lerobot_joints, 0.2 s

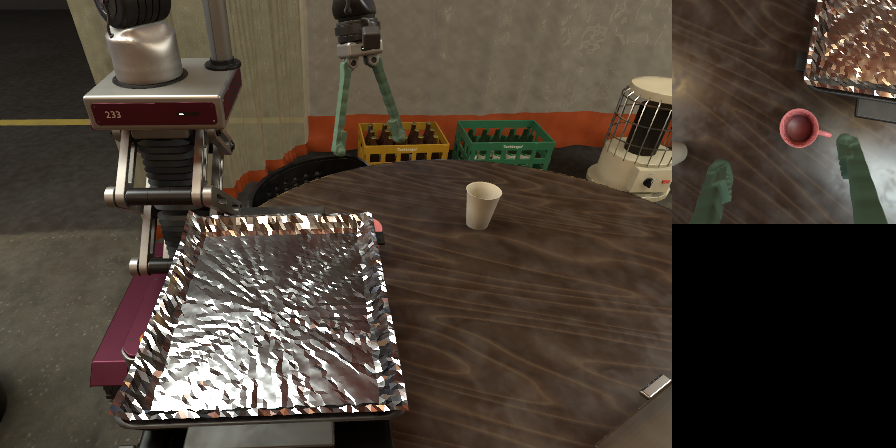R joints -51 38 4 95 -18 34 46, 426 481 214, 24 12 -96, 39 -92 -3, 96. Torso joints 184. Camera 1126 408 540, -82 2 -57, 2 100 0
{"j1.pos": -51.1, "j2.pos": 38.4, "j3.pos": 4.3, "j4.pos": 94.5, "j5.pos": -18.4, "j6.pos": 33.9, "j7.pos": 45.7, "grip.pos": 100, "t1.pos": 184.1}

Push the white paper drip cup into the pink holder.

{"j1.pos": -56.9, "j2.pos": 42.0, "j3.pos": 2.5, "j4.pos": 90.5, "j5.pos": -20.1, "j6.pos": 32.7, "j7.pos": 49.0, "grip.pos": 100, "t1.pos": 184.1}
